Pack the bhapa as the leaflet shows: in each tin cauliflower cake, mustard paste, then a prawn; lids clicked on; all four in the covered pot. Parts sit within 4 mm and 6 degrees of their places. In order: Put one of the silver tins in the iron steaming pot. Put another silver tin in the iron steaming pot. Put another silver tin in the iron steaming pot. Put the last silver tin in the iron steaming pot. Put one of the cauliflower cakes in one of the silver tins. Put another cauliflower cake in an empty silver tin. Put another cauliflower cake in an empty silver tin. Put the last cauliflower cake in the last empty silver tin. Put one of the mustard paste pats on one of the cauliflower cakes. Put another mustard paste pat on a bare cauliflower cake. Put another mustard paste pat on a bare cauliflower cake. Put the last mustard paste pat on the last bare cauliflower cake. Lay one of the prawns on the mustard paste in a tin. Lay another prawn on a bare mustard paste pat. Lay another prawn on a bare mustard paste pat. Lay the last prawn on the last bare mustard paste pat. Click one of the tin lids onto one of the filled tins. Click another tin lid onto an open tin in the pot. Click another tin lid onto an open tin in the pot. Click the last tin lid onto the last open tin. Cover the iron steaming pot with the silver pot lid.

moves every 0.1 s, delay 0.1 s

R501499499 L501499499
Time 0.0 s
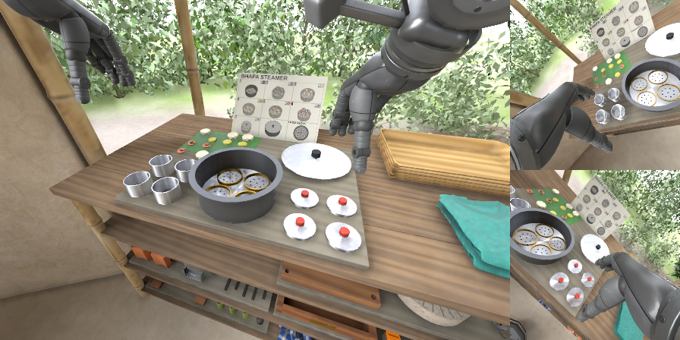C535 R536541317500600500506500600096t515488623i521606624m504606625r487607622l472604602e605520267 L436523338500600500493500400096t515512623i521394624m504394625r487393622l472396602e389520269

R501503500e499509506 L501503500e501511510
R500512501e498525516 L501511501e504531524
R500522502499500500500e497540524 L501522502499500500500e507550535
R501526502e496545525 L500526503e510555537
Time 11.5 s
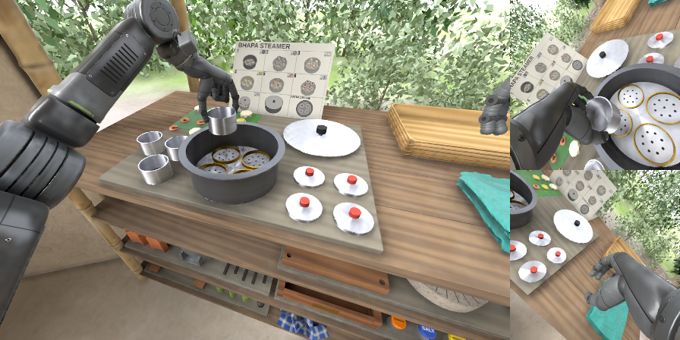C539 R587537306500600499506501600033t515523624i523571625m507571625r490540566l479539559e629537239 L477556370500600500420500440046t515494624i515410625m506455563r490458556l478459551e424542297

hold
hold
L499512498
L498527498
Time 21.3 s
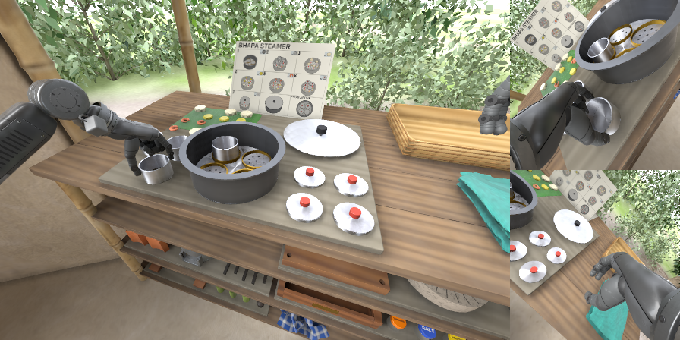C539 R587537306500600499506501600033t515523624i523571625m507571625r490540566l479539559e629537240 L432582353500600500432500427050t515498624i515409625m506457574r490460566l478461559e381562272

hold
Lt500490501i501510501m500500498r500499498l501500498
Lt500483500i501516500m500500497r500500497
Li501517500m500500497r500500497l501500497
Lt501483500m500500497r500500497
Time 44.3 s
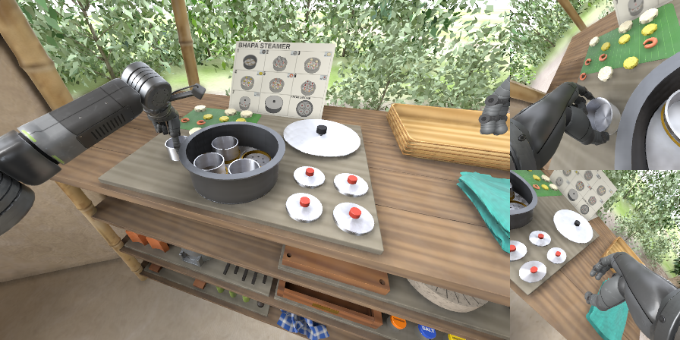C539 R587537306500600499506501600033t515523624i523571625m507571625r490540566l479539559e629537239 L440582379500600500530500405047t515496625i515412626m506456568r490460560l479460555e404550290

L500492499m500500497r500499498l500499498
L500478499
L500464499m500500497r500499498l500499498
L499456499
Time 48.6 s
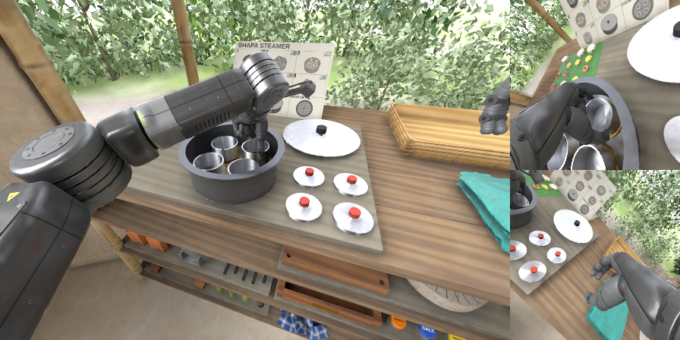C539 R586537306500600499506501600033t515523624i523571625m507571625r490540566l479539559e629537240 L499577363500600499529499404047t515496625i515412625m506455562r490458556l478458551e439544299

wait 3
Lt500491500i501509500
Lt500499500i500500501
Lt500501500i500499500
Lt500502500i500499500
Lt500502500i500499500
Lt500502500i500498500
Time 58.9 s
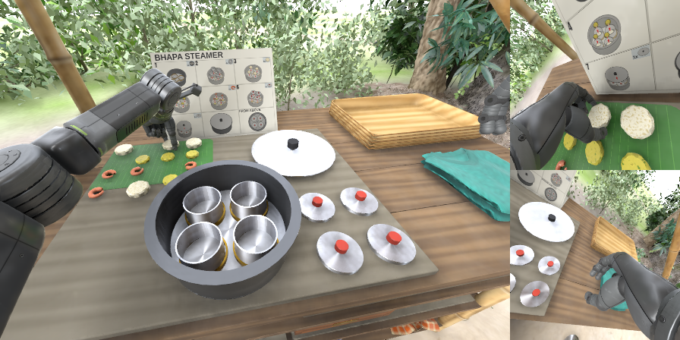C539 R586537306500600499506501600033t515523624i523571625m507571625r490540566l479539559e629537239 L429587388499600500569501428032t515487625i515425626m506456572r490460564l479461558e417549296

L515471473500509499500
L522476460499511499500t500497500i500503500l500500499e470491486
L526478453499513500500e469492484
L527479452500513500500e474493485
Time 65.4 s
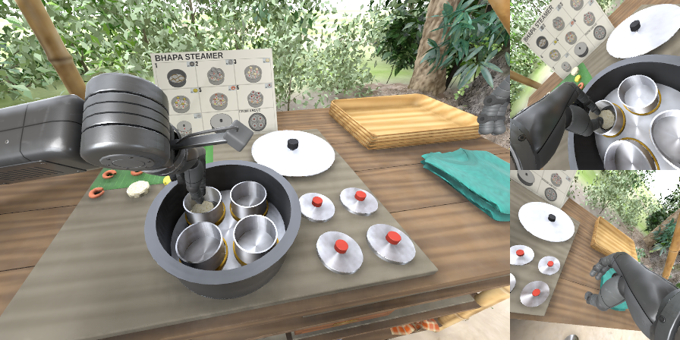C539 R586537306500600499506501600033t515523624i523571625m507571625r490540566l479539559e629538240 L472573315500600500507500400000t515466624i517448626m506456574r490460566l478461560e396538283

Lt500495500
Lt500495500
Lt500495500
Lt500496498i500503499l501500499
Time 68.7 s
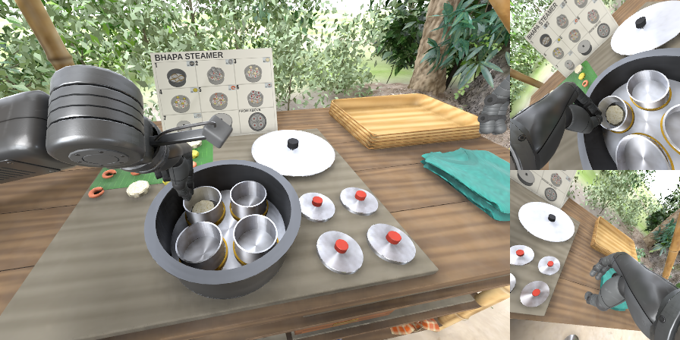C539 R586537306500600499506501600033t515523624i523571625m507571625r490540566l479539559e629537240 L467571315500600500507500400000t515462624i518451625m506456568r490459561l478460555e391538279

hold
L506500500t500495499
L516502501
L516509501
L507516500t500495498e505504505
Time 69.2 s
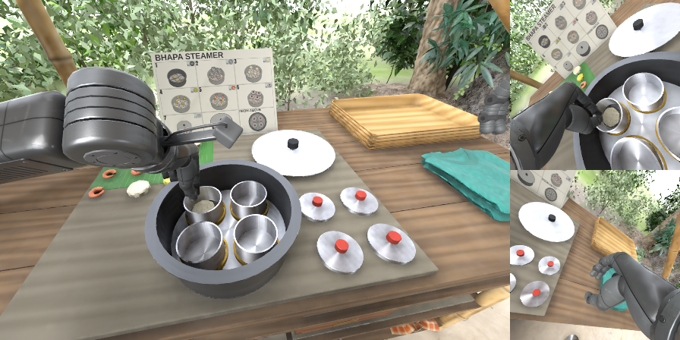C539 R586537306500600499506501600033t515523624i523571625m507571625r490540566l479539559e629537240 L471573315500600500507500400000t515462624i518451625m506456568r490459561l478460555e395538282

L498520499e497506499
L495519499t500496498e494508498
L496515498
L498511499
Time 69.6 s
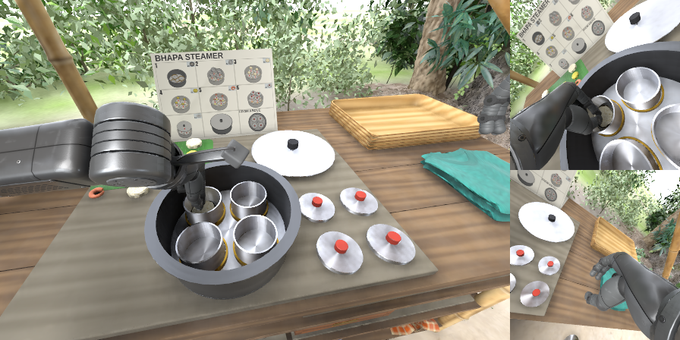C539 R586537306500600499506501600033t515523624i523571625m507571625r490540566l479539559e629537240 L471579315500600501507501400000t515463624i518452625m506456568r490459561l478460555e394541282

L500509499i500498500
L503508499i500498500
L506508499i500498500
L508508499i500498500
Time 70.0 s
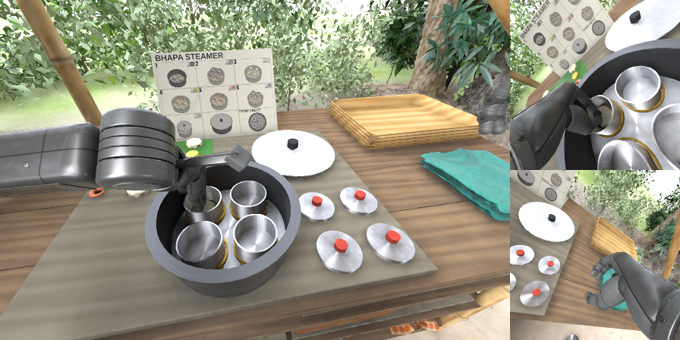C539 R586537307500600499506501600033t515523624i523571625m507571625r490540566l479539559e629538240 L471580316498600502507502400000t515463624i518452625m506456568r490459561l478460555e395541283

L508506498i500498500
L502499500i500498500
L497490499t500495498i500499499
L493482498t500496499i500498500
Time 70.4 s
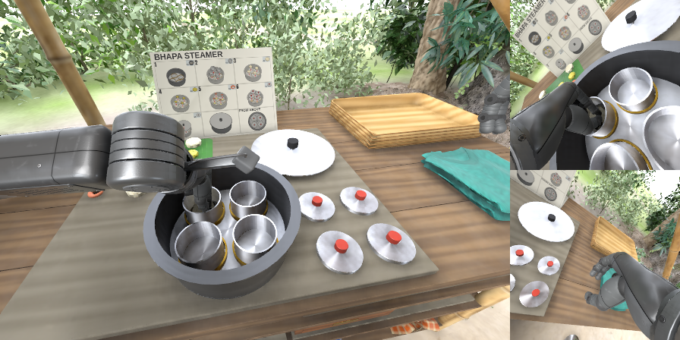C540 R586537306500600499506501600033t515523624i523571625m507571625r490540566l479539559e629537240 L473581315499600500507500400000t514463623i518452625m506456568r490459561l478460555e396541284

L494477498i500498500
L496476499i500498500
L491481499i500498500
L482489498i500498500
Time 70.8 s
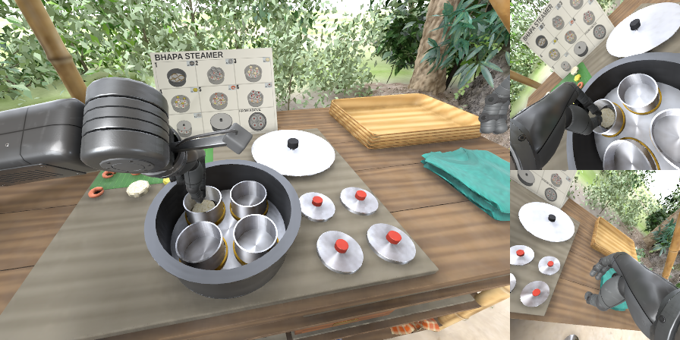C539 R586537306500600499506501600033t515523624i523571625m507571625r490540566l479539559e629537240 L472572315500600500507500400000t514463624i518452625m506456568r490459561l478460555e395538282

L481496497i500498500
Li500498500
Li500498500
Li500498500
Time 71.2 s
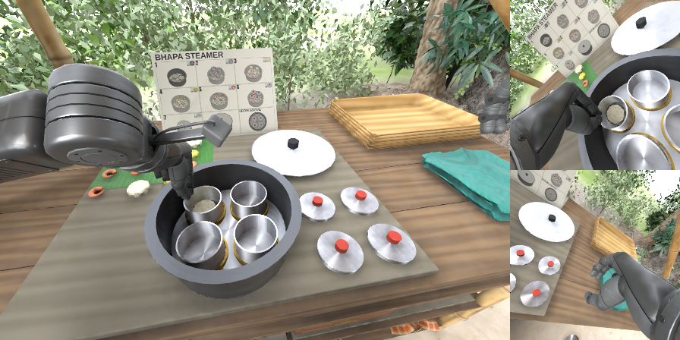C539 R586537306500600499506501600033t515523624i523571625m507571625r490540566l479539559e629537240 L467571315500600500507500400000t514463624i518452625m506456568r490459561l478460555e391538279

Li500498500
Li500498500
Li500498500
Li500498500
Li500498500
L499495500t500498499i500497500
L499483501500501500500t500508501i499486503m500500502r500500502l501500501
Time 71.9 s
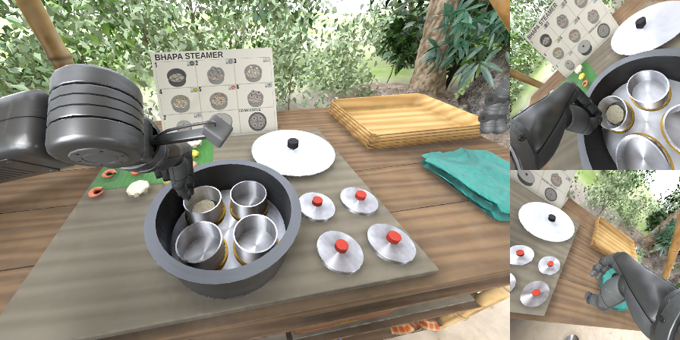C539 R586537306500600499506501600033t515523624i523571625m507571625r490540566l479539559e629537240 L467571315500600500507500400000t514463624i519452625m506456568r490459561l478460555e391538279

L497474508500502500500t500524501i498468504m500500504r500500503l501501503e501488498
L493477524500504500500t500530500i497461501m500500505r500499503l500501504e499493497
L488486541500505500500t500522499i498471498m500500504r500500502
L485495552500506500500t500510499r500500502
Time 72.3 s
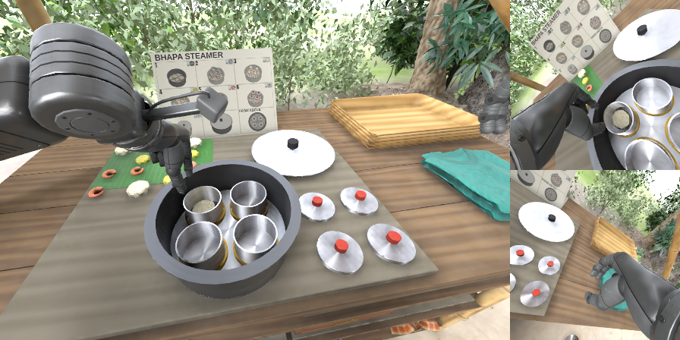C539 R586537306500600499506501600033t515523624i523571625m507571625r490540566l479539559e629537240 L466563319500600500504500400027t514483625i517426629m506456572r490459564l479461558e391535278

L484498555501507500500t500502500i499497497
L485501554501507500500i499501499r500501501
L484503554501507500500r500501501e506507507
L485508554501507500500t500499500i500502500
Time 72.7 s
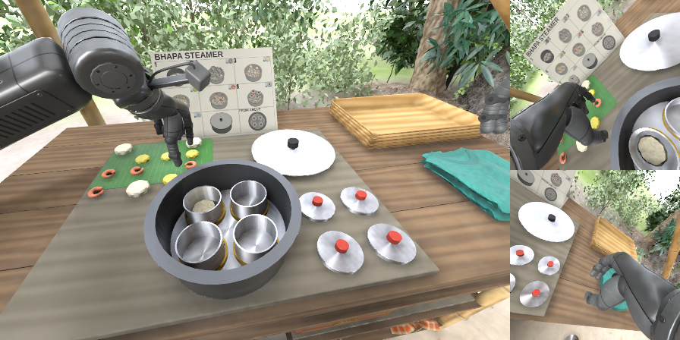C540 R586537306500600499506501600033t515523624i523571625m507571625r490540566l479539559e629537240 L459562343500600499494499400043t515493624i515413626m506456574r490460566l478461559e393539281

L485511554501507500500
L486516553501507500500t500499500
L486516553502506499500
L486516552502506499500t500499500i500501499
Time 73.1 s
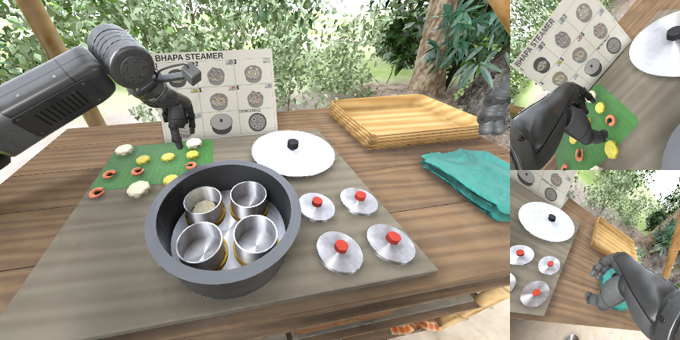C539 R586537306500600499506501600033t515523624i523571625m507571625r490540566l479539559e629538240 L454567362500600499486499401041t515492624i515415626m506456574r490460566l478461559e397543285

L486516552501506500500e530507519
L487516551501507500500e536505519
L488517546502506500500
L492518530502504500500
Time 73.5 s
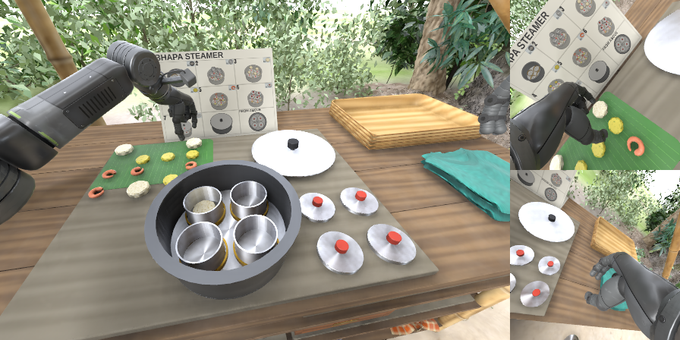C539 R586537306500600499506501600033t515523624i523571625m507571625r490540566l479539559e629537239 L449574383500600499477499403040t514491624i515416625m506456574r490460566l478461559e409545292

L496518515501502500500
L498511505501501500500
hold
hold
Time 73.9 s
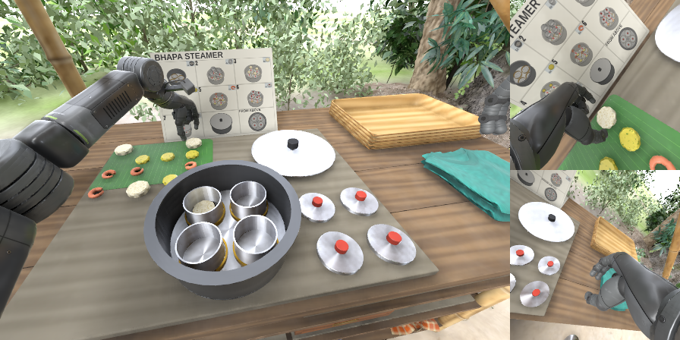C539 R586537306500600499506501600033t515523624i523571625m507571625r490540566l479539559e629537239 L447580392500600500473500404040t514491624i515416625m506456574r490460566l478461559e416548295

hold
L500500499
hold
hold
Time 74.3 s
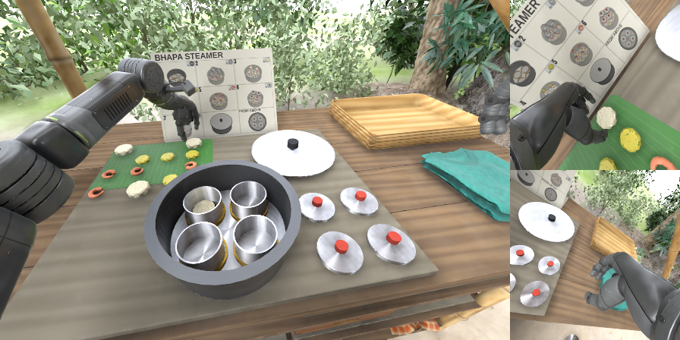C539 R586537306500600499506501600033t515523624i523571625m507571625r490540566l479539559e629537239 L447581392500600501473501404040t514491624i515416625m506456574r490460566l478461559e416549295

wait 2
L500510498
L500521499
L499524499
L500517499
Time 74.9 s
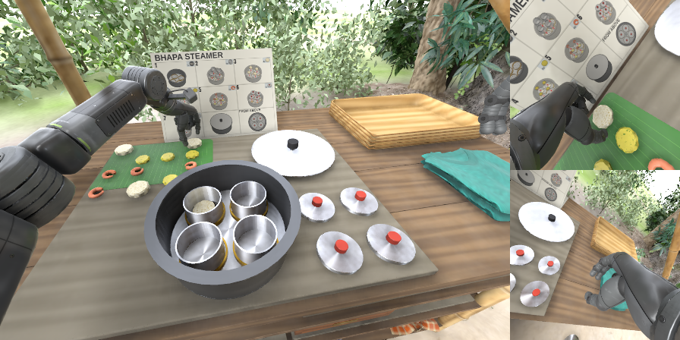C539 R586537306500600499506501600033t515523624i523571625m507571625r490540566l479539559e629537239 L447586392500600500473500404040t514491624i515416625m506456574r490460566l478461559e415551295

L500508499
hold
L499499499
hold
hold
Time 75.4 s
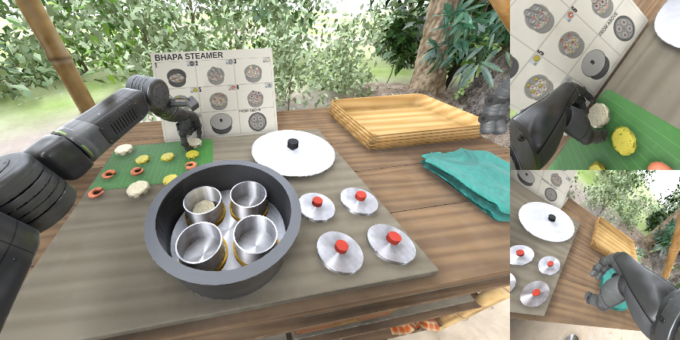C539 R586537306500600499506501600033t515523624i523571625m507571625r490540566l479539559e629537239 L447589392500600501473501404040t515491624i515416625m506456574r490460566l478461559e414553295

Lt500495500i500506500
hold
Lt500495500i500505500
Lt500496500i500504500
Lt500496500i500505500
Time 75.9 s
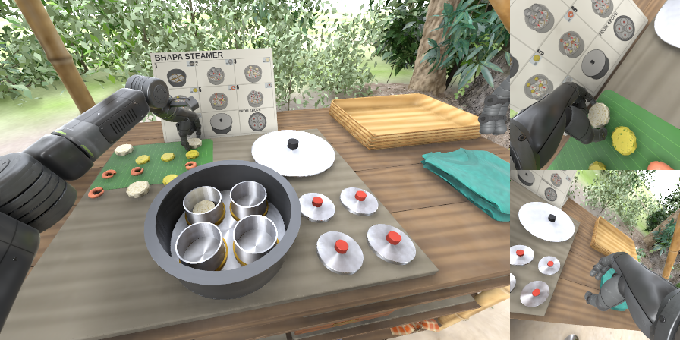C539 R586537306500600499506501600033t515523624i523571625m507571625r490540566l479539559e629537239 L447589392500600500473500404032t515487624i515423625m506456574r490460566l478461559e415553295

hold
Lt500498500i500501500m500500499
Lm500500498r500500499l501500499
Lt500497500i500501500r500500498
Lm500500498l500499499
Ll500499499
Lr500499499
hold
L499498499i500502500
L499493499
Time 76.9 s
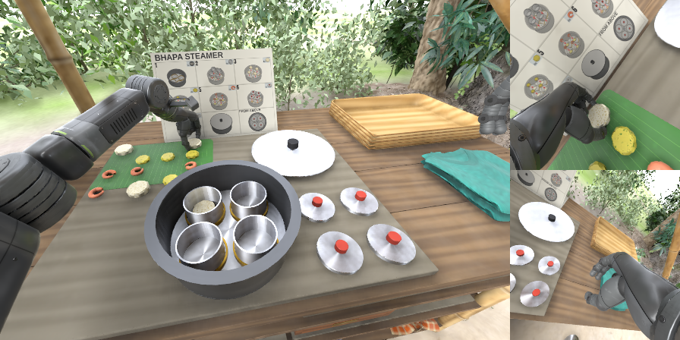C539 R586537306500600499506501600033t515523624i523571625m507571625r490540566l479539559e629537239 L447589392500600500473500404032t515487624i515424625m506456571r490459564l479460558e415553295

L500486498
L503477493
L507471485
L514470471e481485491
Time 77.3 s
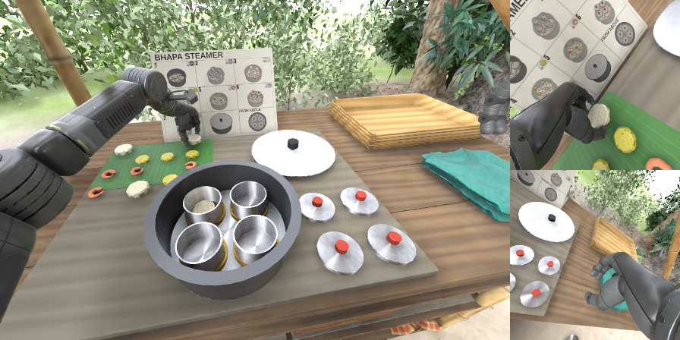C539 R586537306500600499506501600033t515523624i523571625m507571625r490540566l479539559e629537239 L448582389500600501473501404031t515486624i515424625m506456571r490459564l479460558e413550294

L521473458
L525476451
L526476451t500497500
L526476451
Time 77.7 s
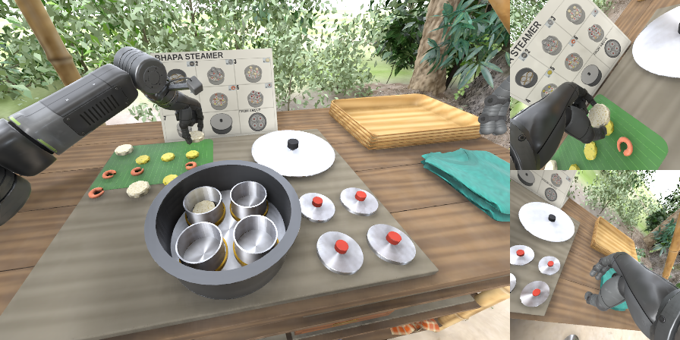C539 R586537306500600499506501600033t515523624i523571625m507571625r490540566l479539559e629538240 L458572372500600501473501404031t515486624i515424625m506456571r490459564l479460557e403546289

L526476451e491485492
L526479450t500498500i500503500
L527482449
L528488448
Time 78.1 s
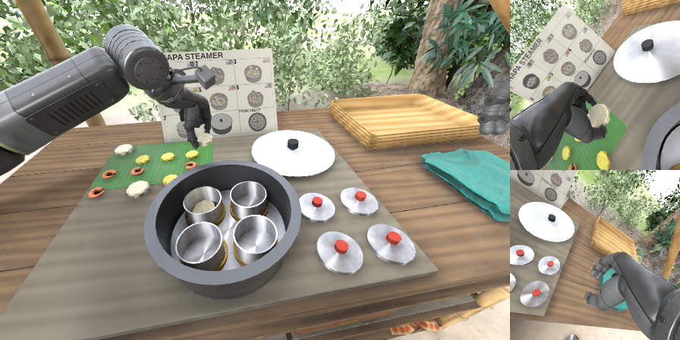C539 R586537306500600499506501600033t515523624i523571625m507571625r490540566l479539559e629537240 L467565355500600501473501404030t515486624i515424625m506456571r490459564l479460557e400542286

L528493448
L529497447e502491499
L529498447e505488500
L529499446
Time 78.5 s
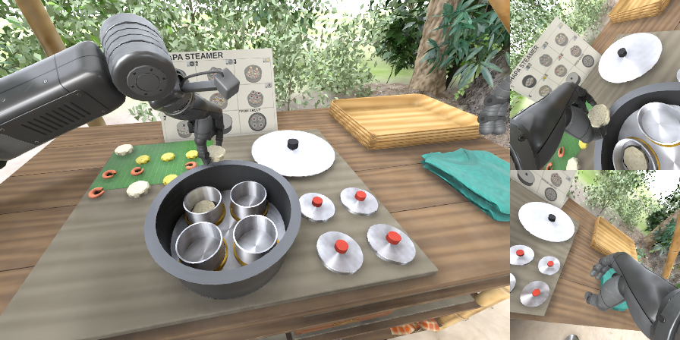C539 R586537306500600499506501600033t515523624i523571625m507571625r490540566l479539559e629538240 L479563332500600501473501404030t515486624i515424625m506456571r490459564l479460557e400537285

L528499447
L528499448
L528498448
L526499450e525482506
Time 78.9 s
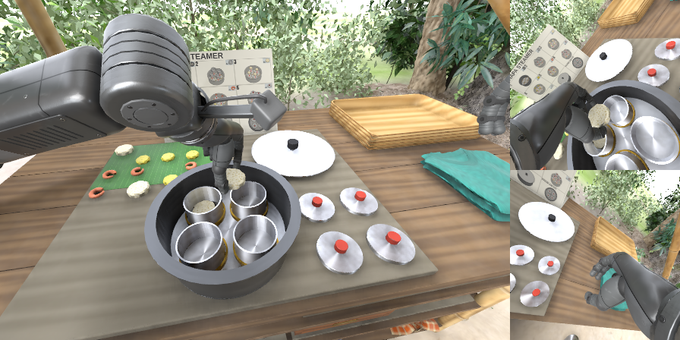C539 R586537306500600499506501600033t515523624i523571625m507571625r490540566l479539559e629538240 L489563314500600501473501404030t515486624i515425625m506456571r490459564l479460557e404534287

L523499454e526482505
L518499465e521484503
L511499477e515490502
L505498489499500500500e508496502
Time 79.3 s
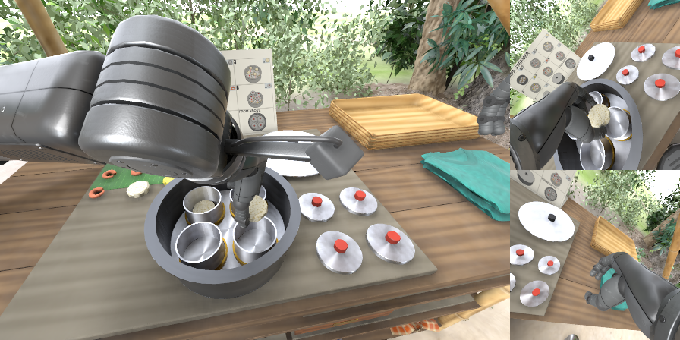C539 R586537307500600499506501600033t515523624i523571625m507571625r490540566l479539559e629538240 L498563297500600501473501404030t515486624i515425625m506456571r490459564l479460557e414526289

Le503501502
hold
L499500499
L499499499
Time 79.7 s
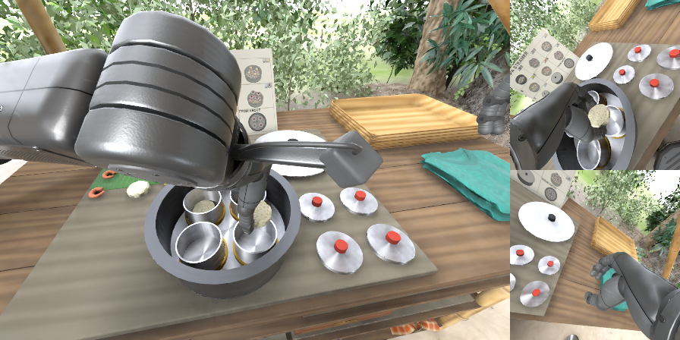C539 R586537306500600499506501600033t515523624i523571625m507571625r490540566l479539559e629537240 L499563296500600500473500404030t515486624i515425625m506456571r490459564l479460557e415526289

hold
Lt500497500i501503500
hold
hold
L499512499
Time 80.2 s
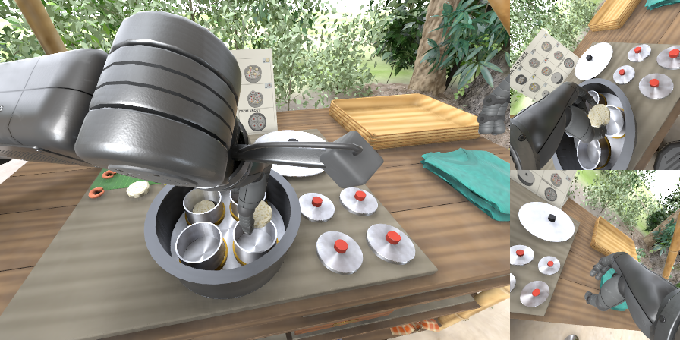C539 R586537306500600499506501600033t515523624i523571625m507571625r490540566l479539559e629537240 L499563296500600500473500404029t515485625i515425626m506456571r490459564l479460557e415526289

L499525499
L499529499500501500500
L499522499
L499511499
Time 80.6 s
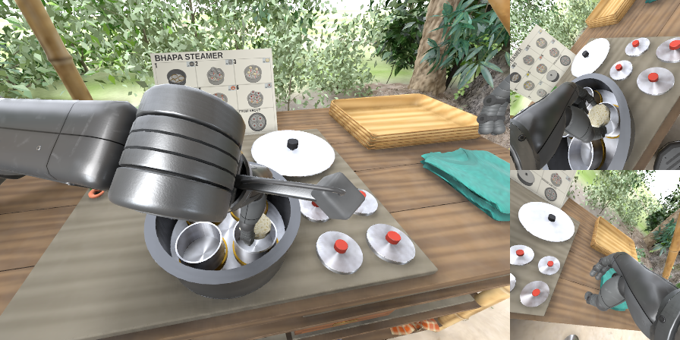C539 R586537306500600499506501600033t515523624i523571625m507571625r490540566l479539559e629537240 L499573296500600500472500404029t515485625i515425626m506456571r490459564l479460557e415531291

hold
L499499499
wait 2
Lt500499500i500501500
Lt500501500i500499500
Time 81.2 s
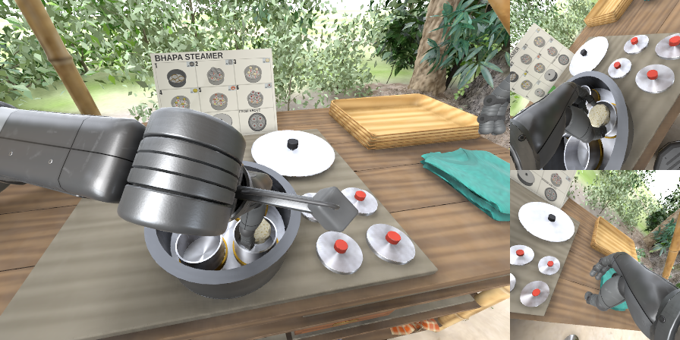C539 R586537306500600499506501600033t515523624i523571625m507571625r490540566l479539559e629537240 L499574296500600500472500404029t515485625i515425626m506456571r490459564l479460557e415532291

L499499499
Lt500502500i500498500
Lt500502500i500498500
Lt500503500i500497500
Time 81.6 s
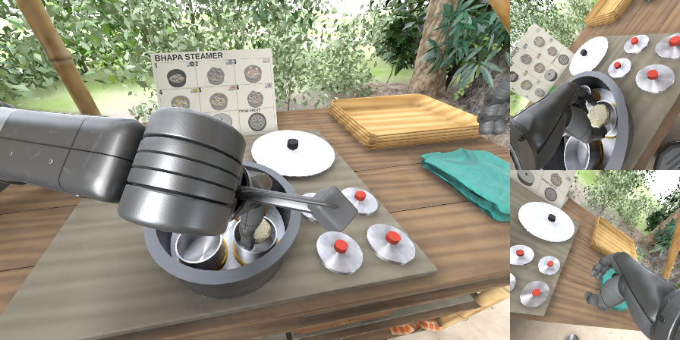C539 R586537306500600499506501600033t515523624i523571625m507571625r490540566l479539559e629537240 L499574296500600500472500404032t515487625i515423626m506456571r490459564l479460557e415532291

Lt500504500i500494500m500500501r500500501l500500501
Lt501502500m500500502r500500502
Lm500500502
Lr500501501l500501501
